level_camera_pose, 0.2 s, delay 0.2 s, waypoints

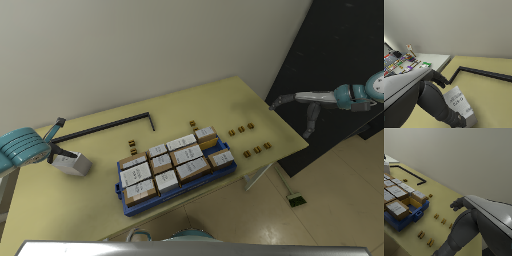R 318 394 338, -33 93 -18, -49 0 87, 96, tips 16 -21 118, 21 115 119, 4 116 120. L -465 489 265, 7 96 27, 99 -3 -14, 84, tips 16 3 125, 21 -96 125, 4 -97 126. Base. Head 1 52. Camera 611, 0 79 62, 100 0 0
R580598334467593482451500587096t500500500i500500500m500500500 L384622316507596527599497486084t500500500i500500500m500500500 B500500500 E500500

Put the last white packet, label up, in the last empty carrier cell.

R580598335468593482451500587096t499499500m499500501 L384630316507596527599497486096t500507499i500492500m500493499 E499500
